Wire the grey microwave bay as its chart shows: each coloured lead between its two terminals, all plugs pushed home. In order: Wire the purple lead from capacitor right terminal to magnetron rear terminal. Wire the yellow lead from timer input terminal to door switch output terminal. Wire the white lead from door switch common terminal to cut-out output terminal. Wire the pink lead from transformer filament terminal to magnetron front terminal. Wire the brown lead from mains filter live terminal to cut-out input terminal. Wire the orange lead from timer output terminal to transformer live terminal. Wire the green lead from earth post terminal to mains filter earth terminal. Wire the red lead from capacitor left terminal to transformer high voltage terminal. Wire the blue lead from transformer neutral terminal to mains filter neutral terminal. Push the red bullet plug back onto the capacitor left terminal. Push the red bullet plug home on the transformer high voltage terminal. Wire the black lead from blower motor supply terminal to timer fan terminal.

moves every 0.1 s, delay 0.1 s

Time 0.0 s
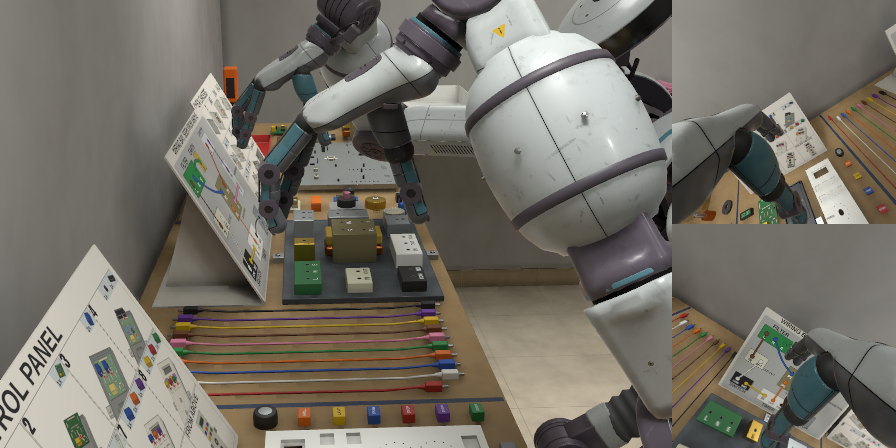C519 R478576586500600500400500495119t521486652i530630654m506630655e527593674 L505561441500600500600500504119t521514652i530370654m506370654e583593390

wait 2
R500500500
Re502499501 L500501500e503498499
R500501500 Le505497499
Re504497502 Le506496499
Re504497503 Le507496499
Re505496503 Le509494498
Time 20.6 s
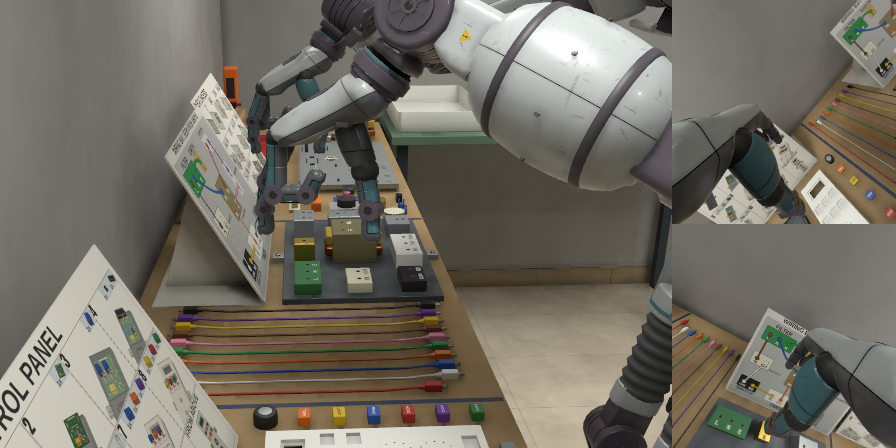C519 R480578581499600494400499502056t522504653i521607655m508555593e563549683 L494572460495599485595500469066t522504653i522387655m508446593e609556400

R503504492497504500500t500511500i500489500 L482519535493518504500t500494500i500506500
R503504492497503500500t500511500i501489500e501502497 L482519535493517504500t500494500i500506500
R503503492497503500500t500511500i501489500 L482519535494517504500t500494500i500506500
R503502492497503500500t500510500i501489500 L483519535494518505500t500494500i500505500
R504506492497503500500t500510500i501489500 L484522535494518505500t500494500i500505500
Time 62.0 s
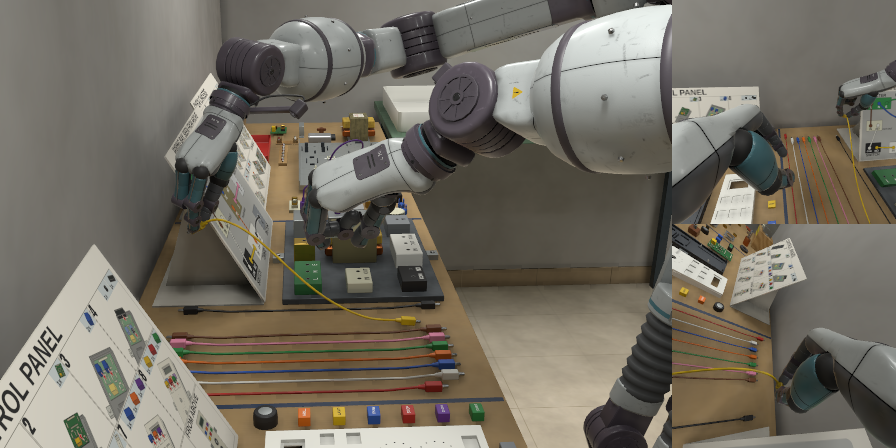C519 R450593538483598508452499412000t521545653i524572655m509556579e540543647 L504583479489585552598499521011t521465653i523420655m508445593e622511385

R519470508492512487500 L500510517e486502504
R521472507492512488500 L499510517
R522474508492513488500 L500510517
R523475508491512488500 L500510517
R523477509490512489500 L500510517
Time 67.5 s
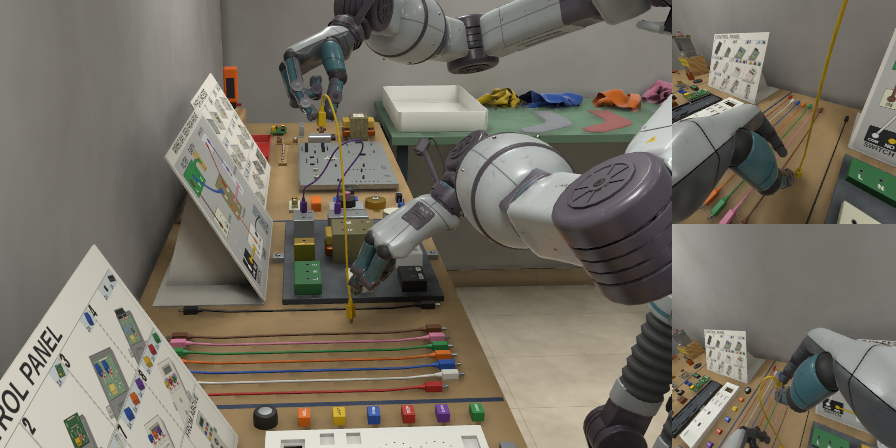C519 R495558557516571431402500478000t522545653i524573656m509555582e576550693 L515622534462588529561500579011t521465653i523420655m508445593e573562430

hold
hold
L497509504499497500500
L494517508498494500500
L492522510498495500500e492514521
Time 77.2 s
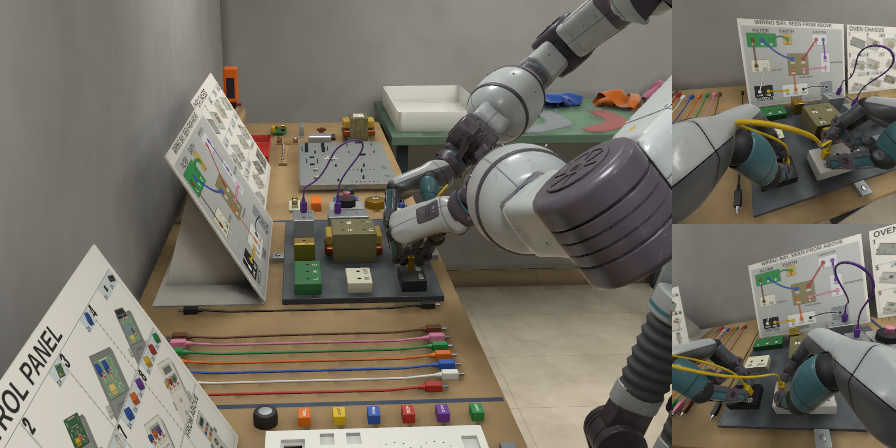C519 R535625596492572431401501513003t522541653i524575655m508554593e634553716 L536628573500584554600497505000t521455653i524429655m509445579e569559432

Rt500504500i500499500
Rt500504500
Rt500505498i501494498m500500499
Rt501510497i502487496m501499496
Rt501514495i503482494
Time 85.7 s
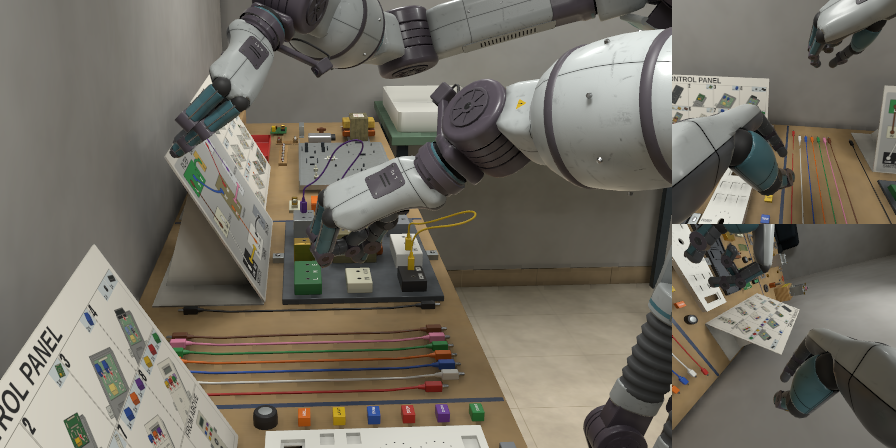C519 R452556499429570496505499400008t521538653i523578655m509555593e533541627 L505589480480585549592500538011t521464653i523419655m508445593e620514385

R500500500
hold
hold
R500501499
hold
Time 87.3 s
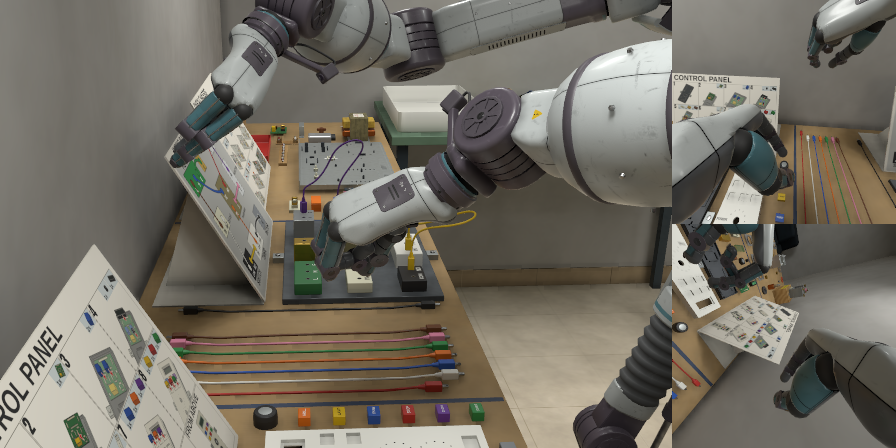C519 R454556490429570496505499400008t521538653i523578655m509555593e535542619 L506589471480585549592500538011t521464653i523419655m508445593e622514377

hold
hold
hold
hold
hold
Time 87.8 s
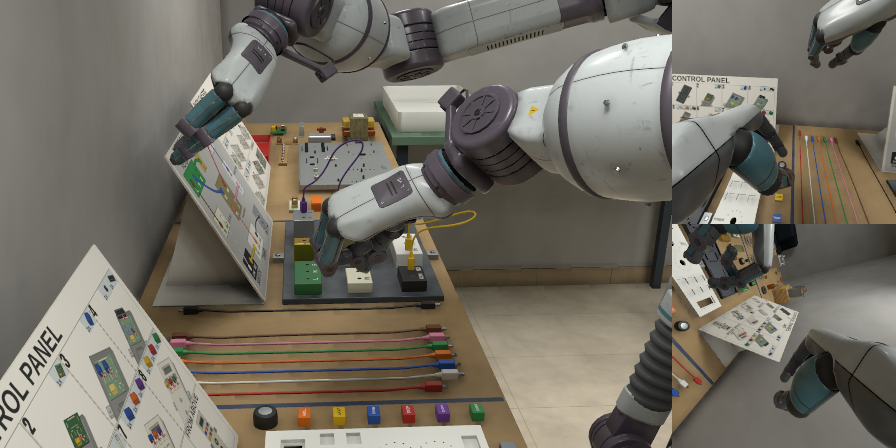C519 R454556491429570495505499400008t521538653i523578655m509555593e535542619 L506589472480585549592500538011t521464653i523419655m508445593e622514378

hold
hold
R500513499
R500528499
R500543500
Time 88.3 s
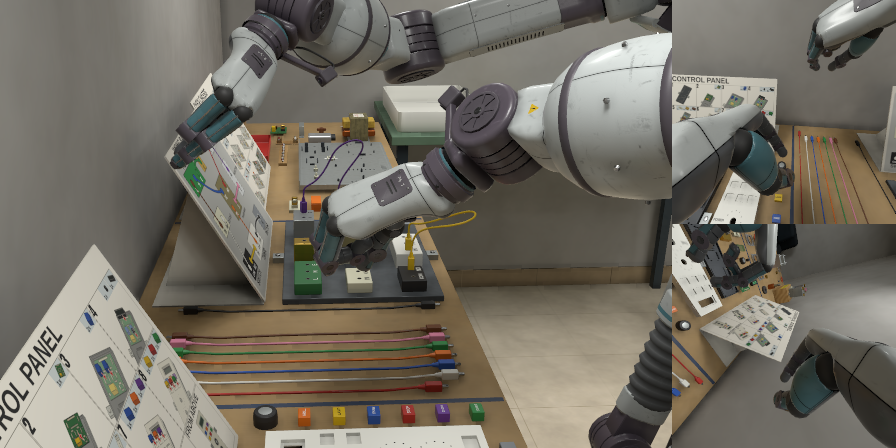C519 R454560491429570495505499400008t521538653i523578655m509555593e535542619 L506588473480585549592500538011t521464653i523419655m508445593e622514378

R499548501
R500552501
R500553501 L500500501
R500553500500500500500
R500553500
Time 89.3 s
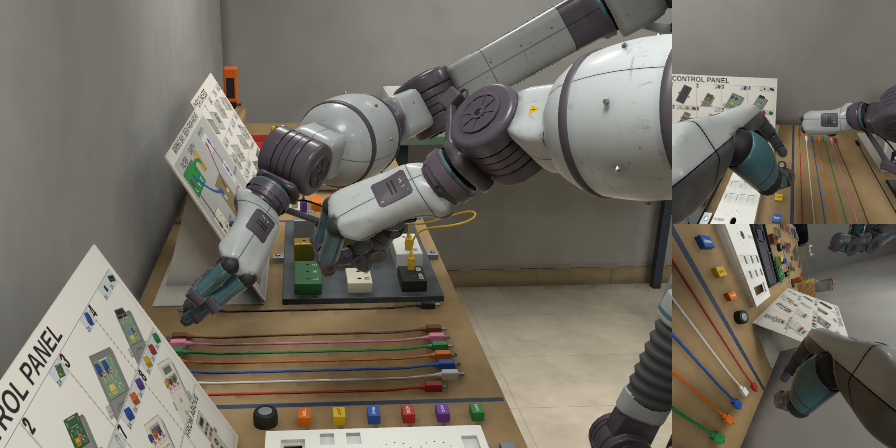C519 R453615492429571496505499400008t521538653i523578655m509555593e546568616 L506589473480585549592500538011t521464653i523419655m508445593e621514378

R495533500
R498518500
R499506501
R500500500 L500500500
hold
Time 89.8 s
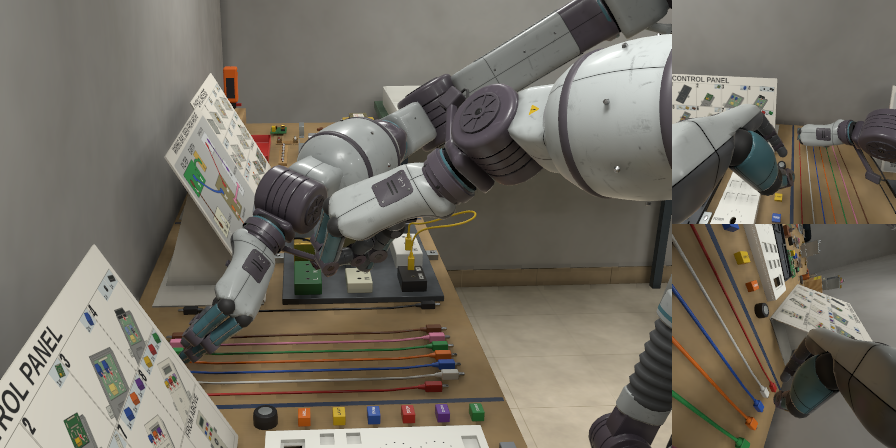C519 R451627492429570496505499400008t521538653i523578655m509555593e548572613 L506588473480585549592500538011t521464653i523419655m508445593e622514378

hold
hold
R495507498500501499500
R490515497500502499500
R488519496
R488518496499501500500
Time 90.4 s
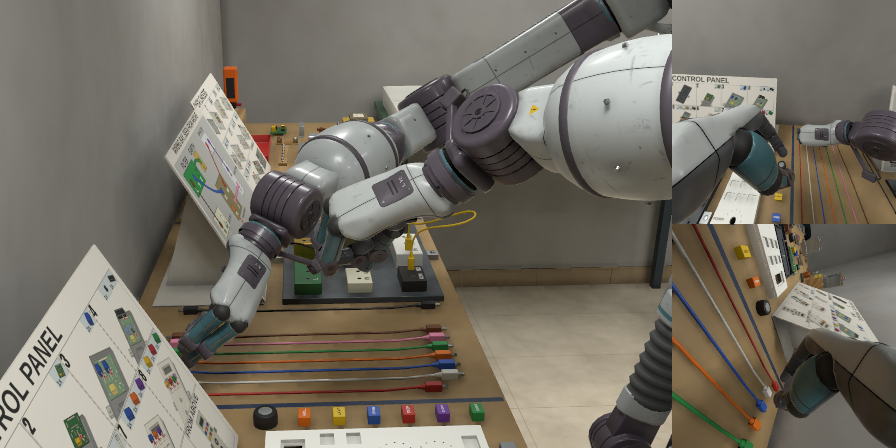C519 R449630491430571496504499400008t521538653i523578655m509555593e548572610 L506589473480585549592500538011t521464653i523419655m508445593e621514378

R491513498
R495510499500501500500
R497508501
R499506500
R500505500
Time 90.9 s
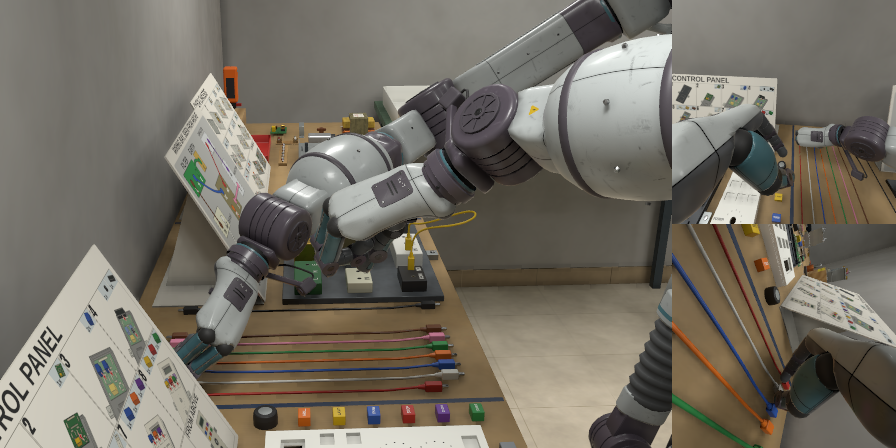C519 R445637490430571497502498400007t521538653i523578655m509555593e548572604 L506589473480585549592500538011t521464653i523419655m508445593e621514378

R500504500
hold
hold
hold
Rt500502500
Rt500505500i500497500
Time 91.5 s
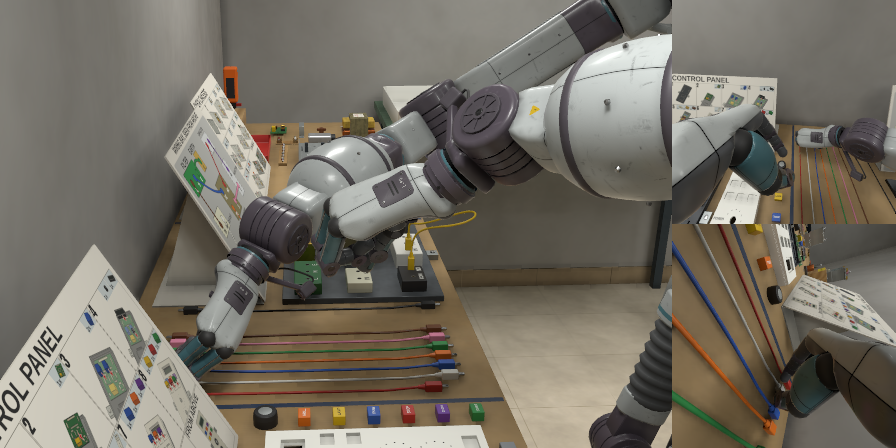C519 R445638490430571497502498400007t521538653i523578655m509555593e548573604 L506589473480585549592500538011t521464653i523419655m508445593e621514378

hold
Rt500505500i501496500
Rt500504500i501495500
R500504501t500504500
R500504501t500504500i501494500
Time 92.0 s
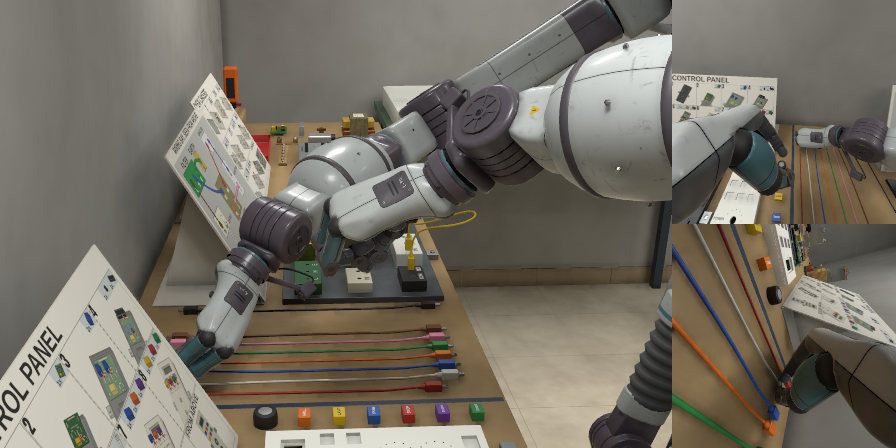C519 R445638490430571497502498400000t522545653i524575655m509555593e548573604 L506589473480585549592500538011t521464653i523419655m508445593e621514378

Rt500502499i501496499
Rt500507498i501491498m500500498
R499504501501500500500t501511497i502486496m500499496
Rt501512497
Rm500500496
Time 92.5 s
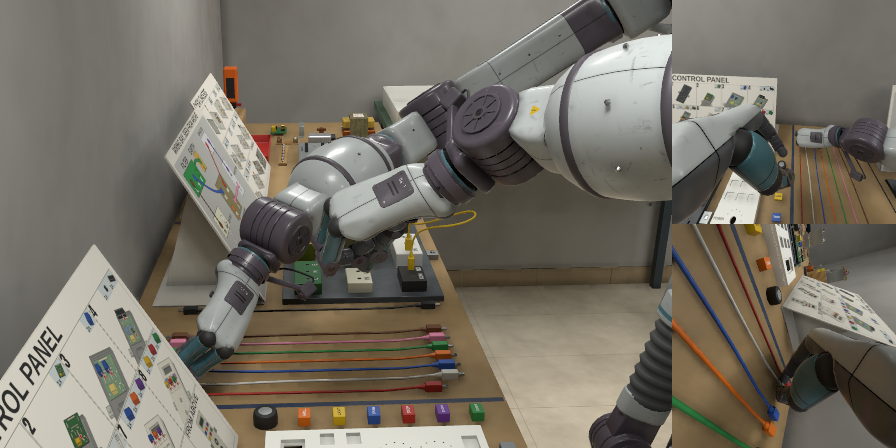C519 R445638489429571496503498400000t521546653i524574656m509554591e548573604 L506589473480585549592500538011t521464653i523419655m508445593e621514378

Ri502486496m500500496
Rm500500496
Rm500500496
R499502502501500499500
R496492502501502495500m500500496 L500502500
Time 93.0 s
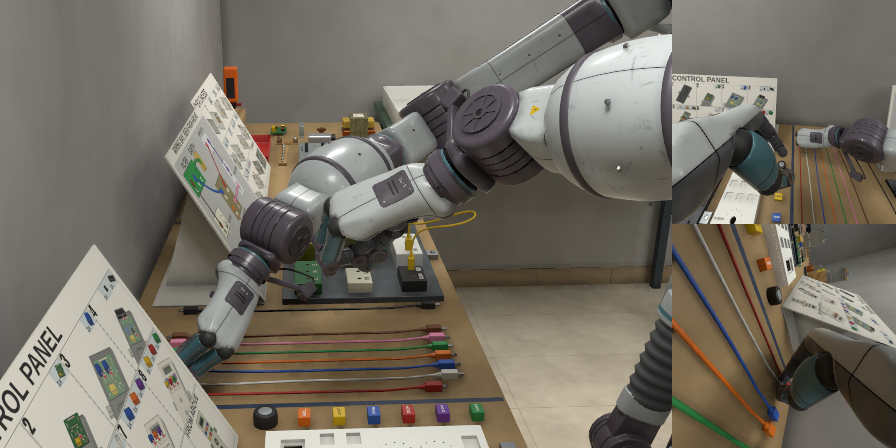C519 R445638489429571496503498400000t521547653i524574656m509554585e548573604 L506589473480585549592500538011t521464653i523419655m508445593e621514378

R494479501501505491500 L500504501
R492462500500507488500m500500497 L500506502
R494455500500508485500m500501498 L501508502
R497453502499509483500 L502508502
R501454502499509482500 L502508503
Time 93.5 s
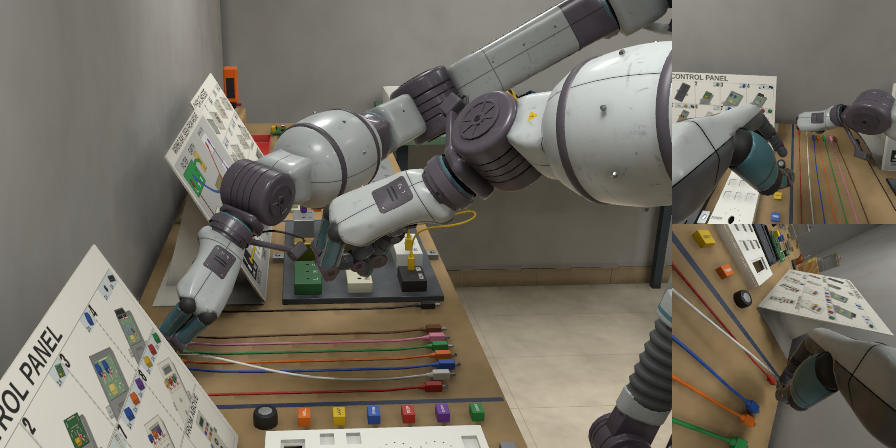C519 R442622490444583503492498400000t521546653i524573656m509555580e542562602 L506591474480585549592500538011t521464653i523419655m508445593e621515378

R504456504498509483500e487474499 L501508503
R506456504498509483500 L501508503
R508458506497509483500 L501508502
R512459506496509483500 L501508502
R514461508496509483500 L501508502
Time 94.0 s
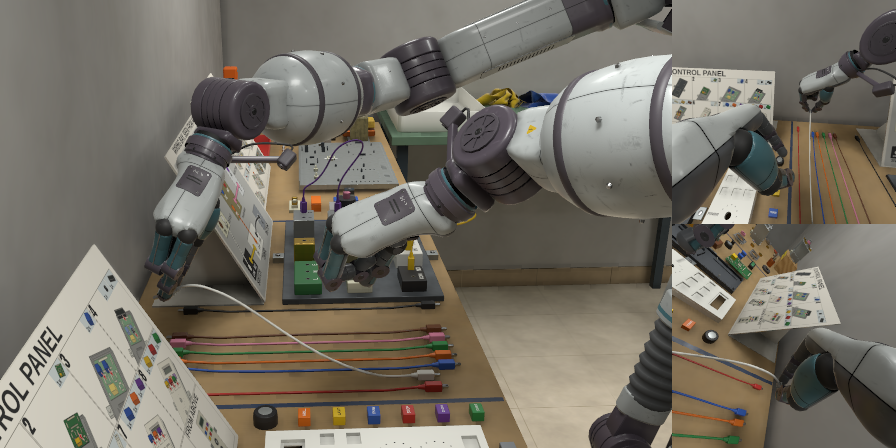C519 R447599493473596505475498403000t521546653i524573656m509555580e536551603 L507595475480585549592500538011t521464653i523419655m508445593e619517378

R516462508496509483500 L501507503
R518465508495509484500 L501508503
R520468508494508484500e497492514 L501508503
R522470509494509484500 L501508502
R522470509493509484500 L501507502
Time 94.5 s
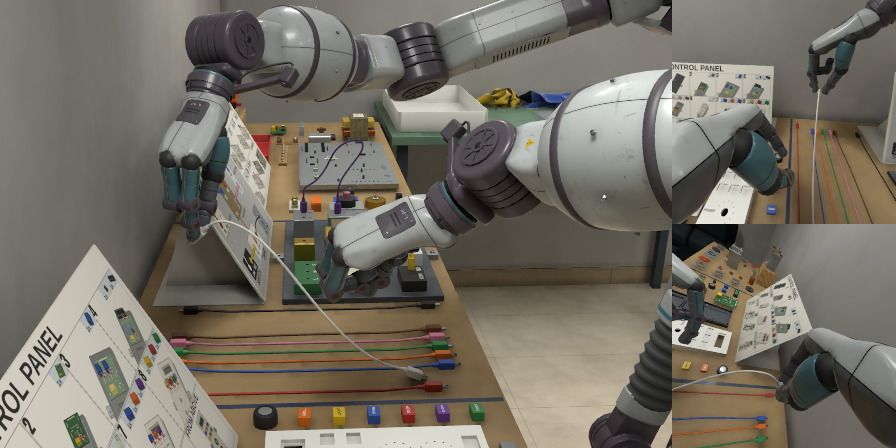C519 R457582496499600499461499408000t521546653i524573656m509555580e535547608 L508599476480585549592500538011t521464653i523419655m508445593e618519379

R524473509493509484500 L501507503
R524476509492509484500 L501508503
R525479508492508485500 L500508503
R525480509491508485500 L500508502
R526482508491509485500 L500508502
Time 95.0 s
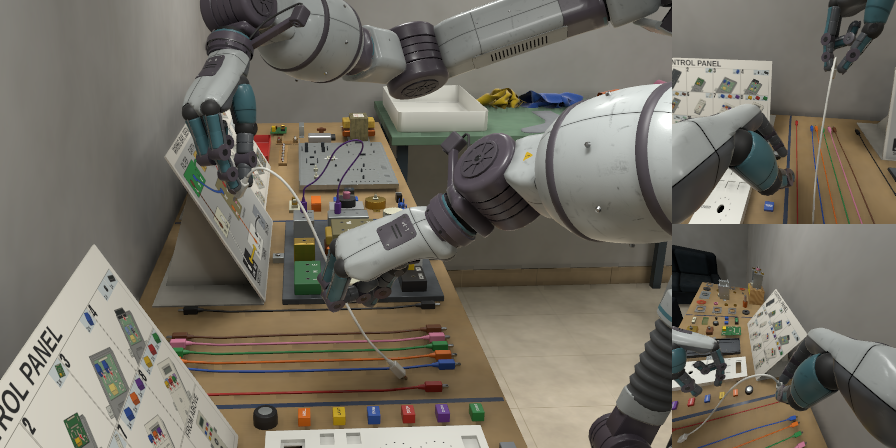C519 R470567500524596483446499416000t521546653i524573656m509555580e537549617 L508603477480585549592500538011t521464653i523419655m508445593e617521380

R526485508490509486500 L500508502
R526487507490509486500 L500507503
R524489507490509487500 L500507503
R521492506490507488500e514517519 L499507503e494501502
R518495505491506490500 L499508503
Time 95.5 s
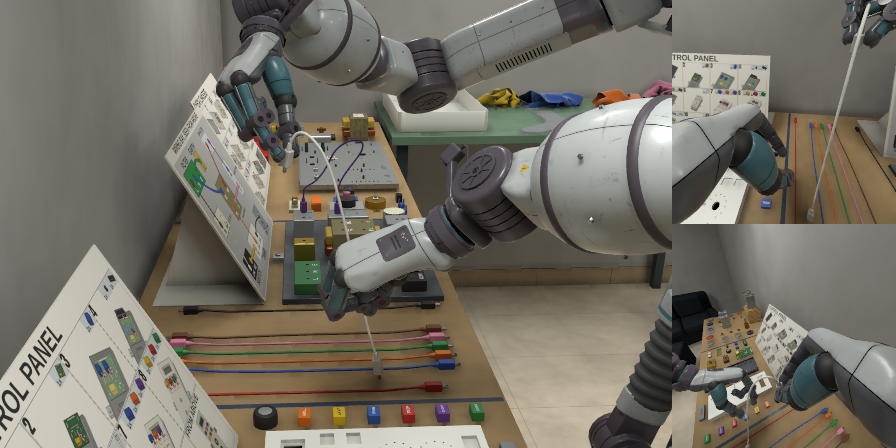C519 R485558503542582462433499426000t521546653i524573656m509555580e543558628 L508607479480585549592500538011t521464653i523419655m508445593e615523380

R513497503493505492500 L499508502
R510498501495504494500t501510497i502488496m500501499 L500508502
R507500501496502496500t501507498i501491497 L500508502
R504500501497501498500t501506499i501492498m500500501 L499508503
R498501500t501507498i501493498m500499502 L499508503
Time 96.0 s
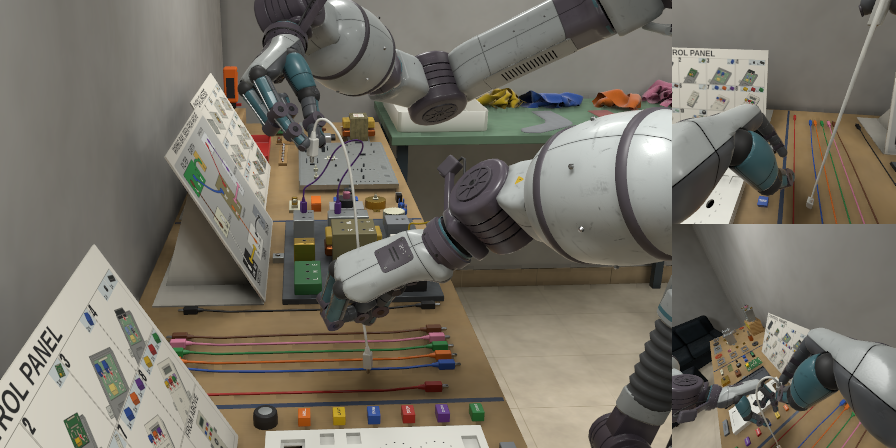C519 R492556504548571448427500432000t521546654i524573656m509556579e549565634 L508611480480585549592500538011t521464653i523419655m508445593e612525382

R493501499500500499500m500499503 L499507503
R485503498 L498507502
R479504497 L499508502
R480504497 L499507502
R486503498i501492498 L499505502
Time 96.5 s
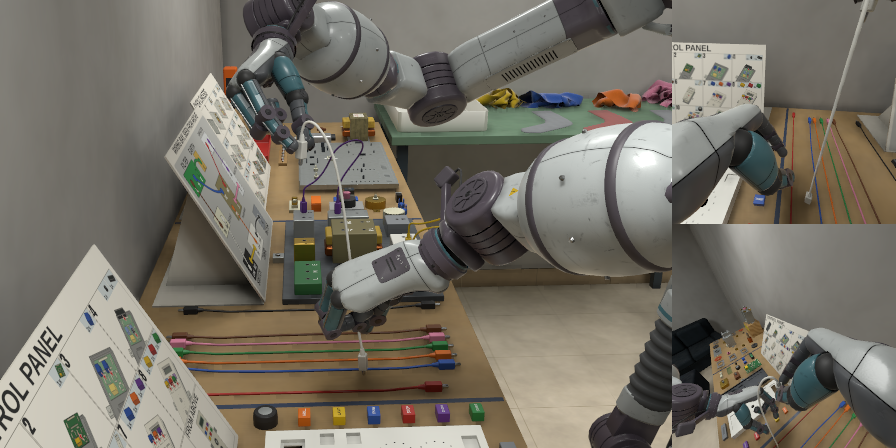C519 R486557503549570448427500432000t521546654i524573656m509555582e547563630 L507615482480585549592500538011t521464653i523419655m508445593e611527383

R493502500
L501500501
Rm500500501
hold
hold
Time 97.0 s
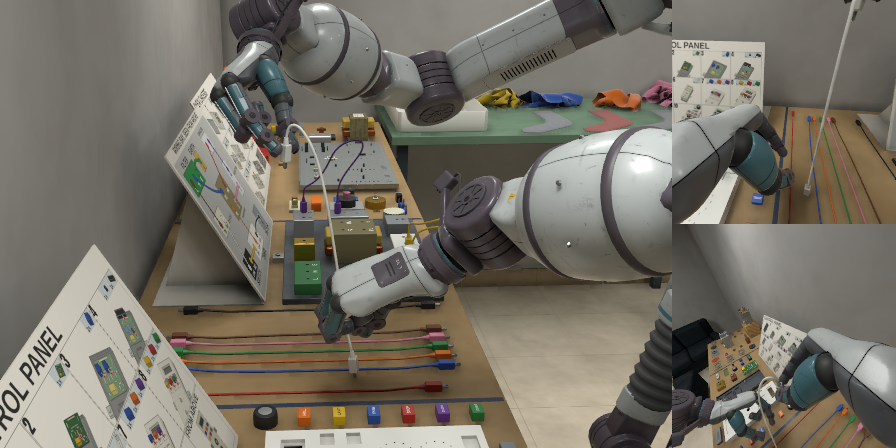C519 R483558503548570448427500432000t521546654i524573656m509555582e546563629 L507616482480585549592500538011t521464653i523419655m508445593e610528383

hold
hold
hold
hold
hold
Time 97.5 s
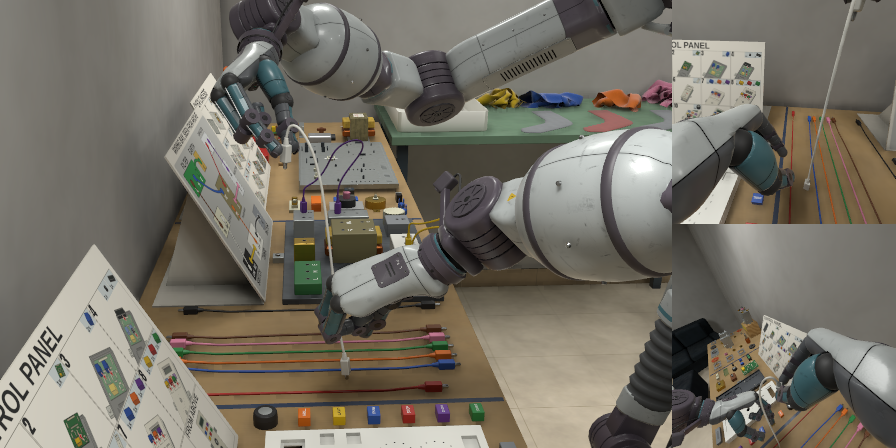C519 R483558503548570448427500432000t521546654i524573656m509555583e546563629 L507616482480585549592500538011t521464653i523419655m508445593e610528383

hold
hold
hold
hold
hold
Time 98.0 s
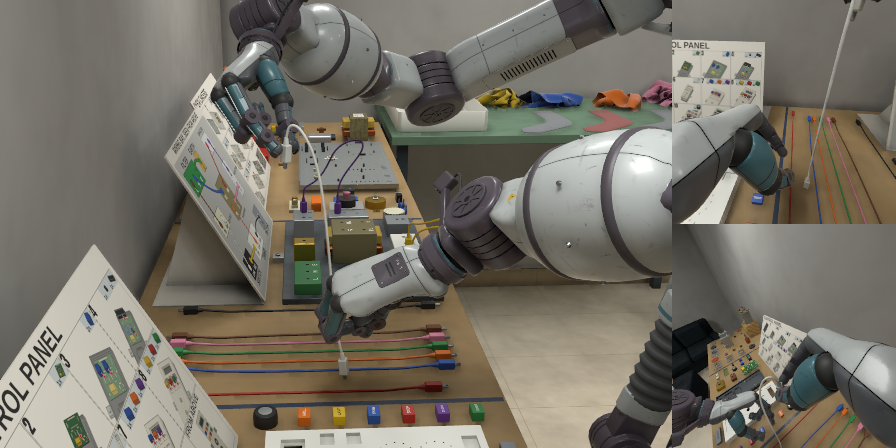C519 R483558503548570448426500432000t521546654i524573656m509555583e546563629 L507616482480585549592500538011t521464653i523419655m508445593e610528383

hold
Le504507500
Le508513500
Le509514500
Le508513501
Le508513501
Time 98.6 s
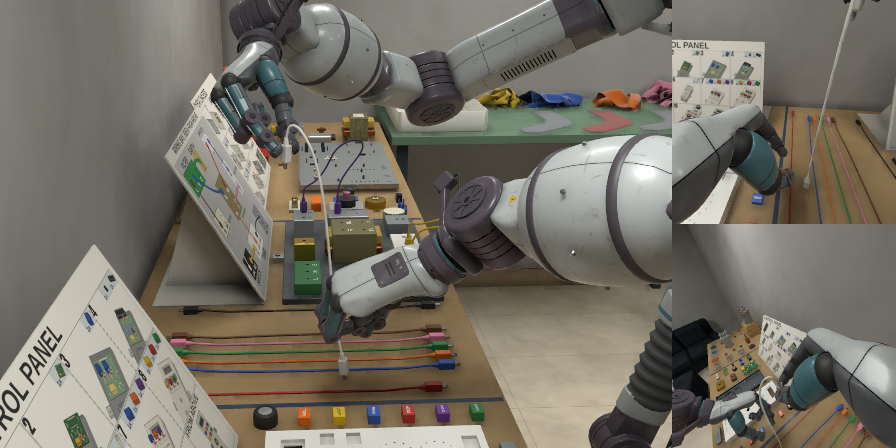C519 R483558503548570448426500432000t521546654i524573656m509555583e546563629 L507616482480585549592500538011t521464653i523419655m508445593e613532383

Le508513501
L500501500e507513501
Le507513501
Le508514502
Le509514502
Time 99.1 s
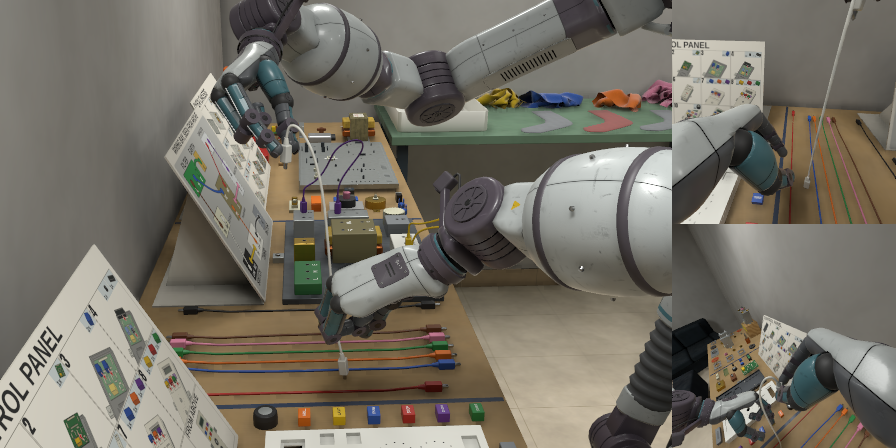C519 R483558503548570448426500432000t521546654i524573656m509555583e546563629 L507616482480585549592500538011t521464653i523419655m508445593e618540384

Le508514503
Le508514503
Le508514503
Le508515503
Le508516504
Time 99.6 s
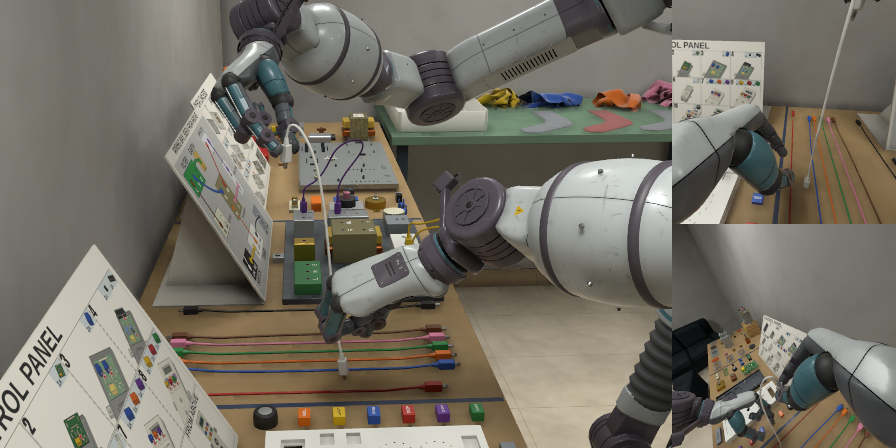C519 R483558503548570448426500432000t521546654i524573656m509555583e546563629 L507616482480585549592500538011t521464653i523419655m508445593e622547385

Le508516504
Le508515505
R500501500 Le509517506
L500500500500500500500e509517506
L499504502501505499500e503508503
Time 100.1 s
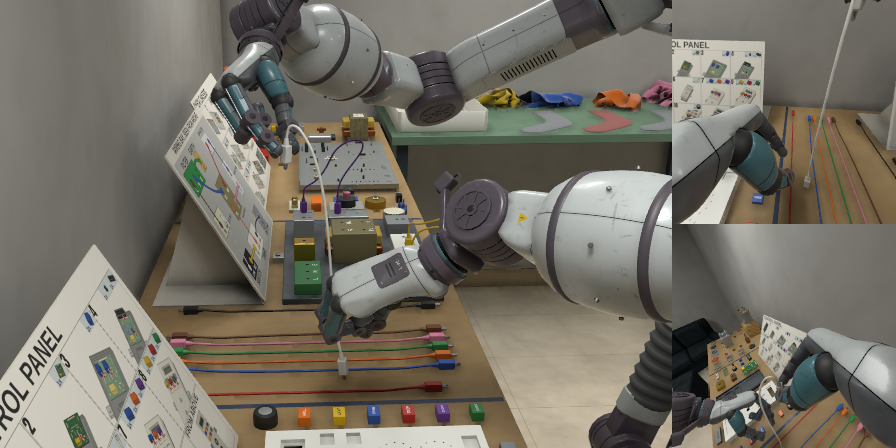C519 R483558503548570448426500432000t521546654i524573656m509555583e546563629 L507616482480585549592500538011t521464653i523419655m508445593e626554387

L496509504501512498500
L494509505502516498500
L494509506502517498500
L495510506502517498500
L494509506502517498500
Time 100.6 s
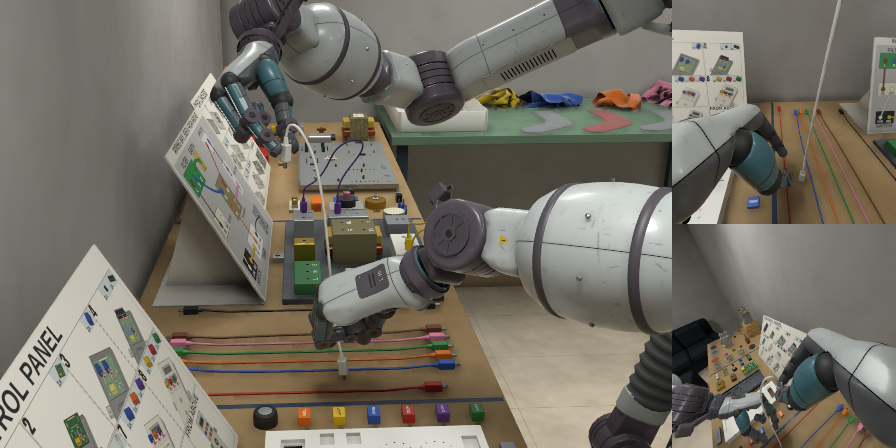C519 R483558503548570448426500432000t521546654i524573656m509555583e546563629 L505621485495584554599496515011t521464653i523419655m508445593e621553387

L494509505502517497500
L494509506502517497500
L494510507502517497500
L494511508501517497500
L497514509501513498500
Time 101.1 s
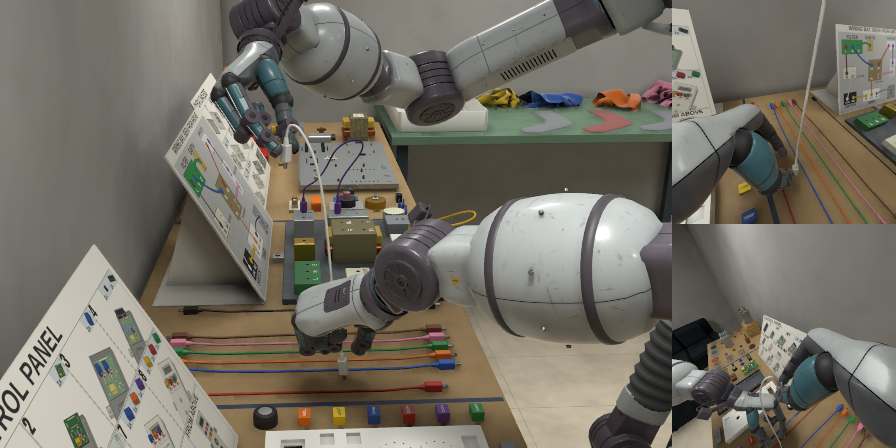C519 R483558503548570448427500432000t521546654i524573656m509555583e546563629 L504625488514582555599492487011t521464653i523419655m508445593e612551390

L502517512501508499500
L504516511e493507506
L504511508500501500500
L502507504
L501505503
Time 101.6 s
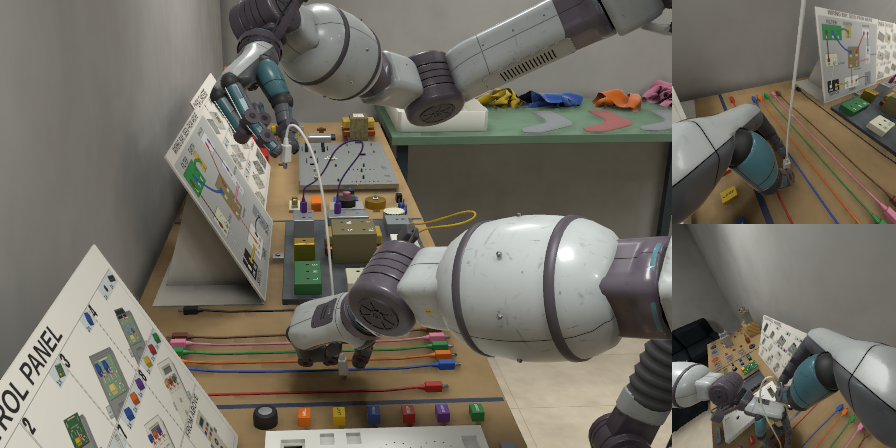C519 R483558503548570448427500432000t521546654i524573656m509555583e546563629 L504633493523581553596490473011t521464653i523419655m508445593e607555394

L501503502
hold
hold
Lt500499500i500502500
Lt500496500i501505500
Lt500495500i501506500
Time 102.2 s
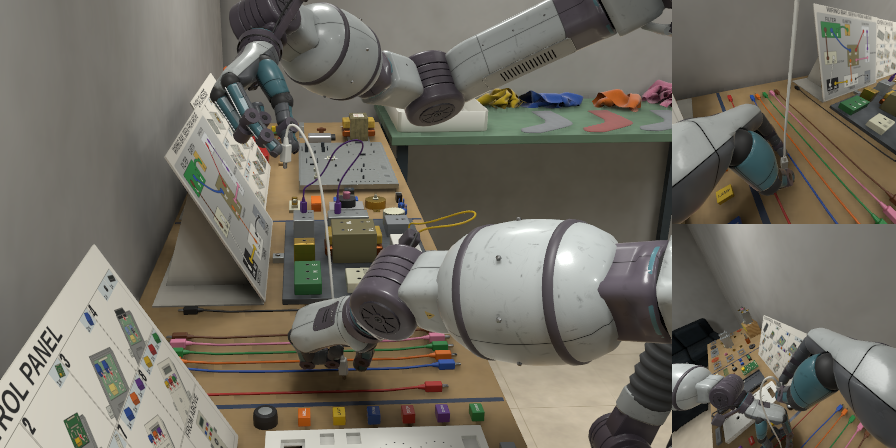C519 R483558503548570448426500432000t521546654i524573656m509555583e546563629 L505634494523581553596490473011t521464653i523420655m508445593e607556394

Li501506500
Lt500496500i500505500
Lt500496500i500505500
Lt500496500i501506500
Lt500499499i500503499
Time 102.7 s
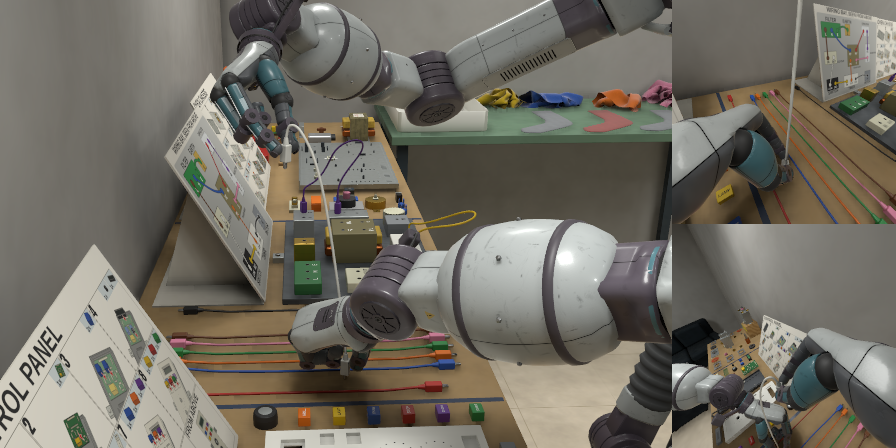C519 R483558503548570448426500432000t521546654i524573656m509555583e546563629 L505634494523581553596490473001t521458653i524428655m508445593e607556394

Lt501493498i502509497m500500497
Lt501486495i502514494m500501496
Lt502484495i503515494
Lt502483495i503515495m500500496
Lt502484495m500500496
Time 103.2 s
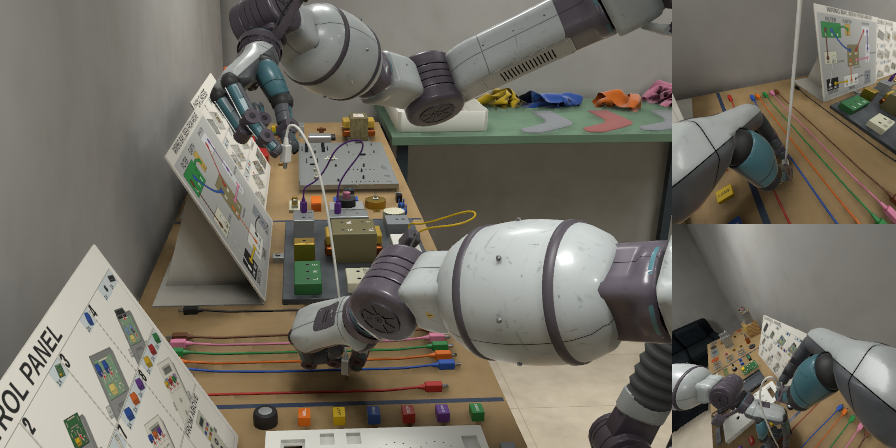C519 R483558503548570448426500432000t521546654i524573656m509555583e546563629 L505634494523581553596490473000t521457653i525430655m508446589e607556394

Li502516494m500500496
Lm500500496
hold
R503501501 L500489501500499500500m500500496
R507501502 L500474501500498500500
